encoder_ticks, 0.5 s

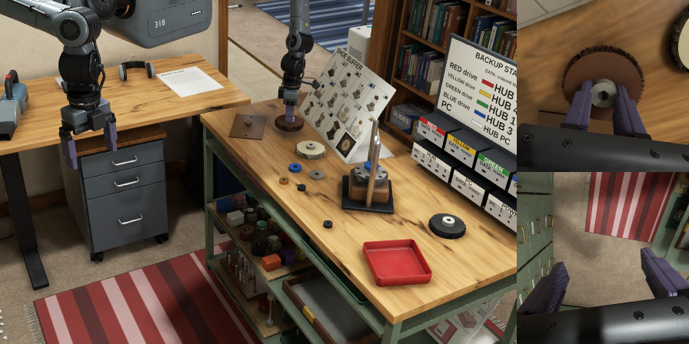R joints 16 110 -20 130 -75 12 125, 299 -463 394, 0 0 -100, 0 100 0, 94. L joints 55 92 -127 112 -18 -20 -51, 120 491 67, 0 0 -100, 56 -83 0, 29. Torso joints 673. Base. Camera 1325 -1101 1099, -54 64 -54, 75 66 3
2228,3295,1817,3522,1193,2188,3470,94,2670,3094,599,3319,1839,1825,1470,29,673,0,0,2048

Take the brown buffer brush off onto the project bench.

2228,3295,1817,3522,1193,2188,3470,94,2632,3025,574,3259,1906,1836,1489,56,673,0,0,2048
